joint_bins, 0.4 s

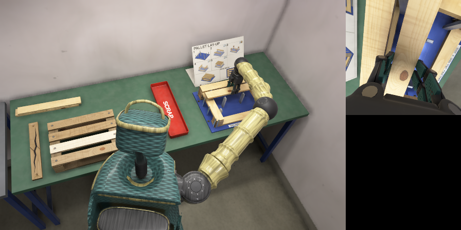R joints 106 40 48 61 -63 -71 -103, 930 -481 137, -1 -1 -100, -91 -42 1, 54. Torso joints 723. Base. Camera -394 -93 1568, 59 0 -81, 10 -99 7

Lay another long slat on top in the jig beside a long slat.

124 127 127 126 129 132 127 95 128 128 128 128
